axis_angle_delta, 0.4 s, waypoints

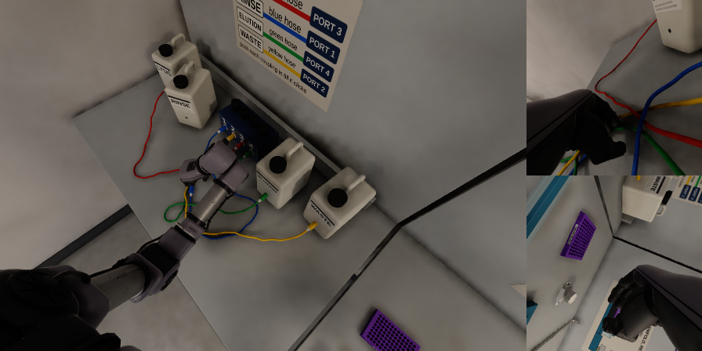R 238 -369 1029, 42 -85 -33, 88 47 -9, 24, tips 15 27 124, 22 66 125, 5 66 125, -11 40 66, -27 38 59. L 394 450 870, 0 2 -100, 43 -90 -2, 25, tips 15 -28 125, 22 -69 126, 5 -66 125, -11 -40 67, -27 -38 59. Base. Head 36 62. Camera 212 38 1621, 38 28 -88, 59 -81 0

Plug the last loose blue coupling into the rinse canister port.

right position: 0.0 0.0 0.0; gripper: 2.4; thumb: 0.0 0.0 0.0; index: 0.0 0.0 0.0; middle: 0.0 0.0 0.0; ring: 0.0 0.0 0.0; little: 0.0 0.0 0.0
left position: 0.1 -0.2 0.2; rotation: -0.73 -0.69 -0.03 1.1; gripper: 2.3; thumb: 0.0 0.0 0.0; index: 0.0 0.4 -0.1; middle: 0.0 -0.1 0.0; ring: 0.0 0.0 0.0; little: 0.0 0.0 0.0
base: 0.0 0.0 0.0
head: -0.1 0.0
